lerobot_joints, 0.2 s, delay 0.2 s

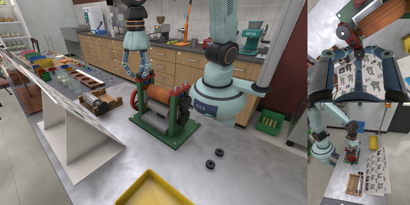R joints 19 6 101 4 64 -48, 402 -134 229, -1 0 -100, 89 47 0, 34, tips 0 -25 146, 21 12 146, -21 12 147. Torso joints 208. Base. Camera 751 278 424, -61 -59 -52, -69 72 -1
{"j1.pos": 19.0, "j2.pos": 5.6, "j3.pos": 101.5, "j4.pos": 3.8, "j5.pos": 63.8, "j6.pos": -48.2, "grip.pos": 24, "thumb_x.pos": 0.0, "thumb_y.pos": -24.9, "thumb_z.pos": 146.2, "index_x.pos": 21.4, "index_y.pos": 12.5, "index_z.pos": 146.4, "middle_x.pos": -21.4, "middle_y.pos": 12.1, "middle_z.pos": 146.6, "t1.pos": 207.6, "forward.pos": 0.0, "left.pos": 0.0, "turn_left.pos": 0.0}

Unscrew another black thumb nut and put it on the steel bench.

{"j1.pos": 19.1, "j2.pos": 5.5, "j3.pos": 101.6, "j4.pos": 4.1, "j5.pos": 63.5, "j6.pos": 6.6, "grip.pos": 24, "thumb_x.pos": 0.0, "thumb_y.pos": -25.2, "thumb_z.pos": 146.2, "index_x.pos": 22.3, "index_y.pos": 12.5, "index_z.pos": 146.4, "middle_x.pos": -22.3, "middle_y.pos": 13.1, "middle_z.pos": 146.6, "t1.pos": 207.6, "forward.pos": 0.0, "left.pos": -0.1, "turn_left.pos": 0.0}
